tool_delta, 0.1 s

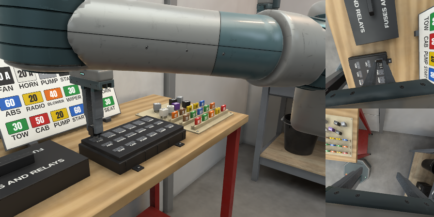R 451 56 1204, 0 100 0, 65 0 76, 128. L -185 271 671, 0 100 0, -77 0 64, 21. Base. Camera 1212, 0 31 95, 100 -1 0

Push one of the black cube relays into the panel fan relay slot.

R500500500 L498502503501499499479 B500500500
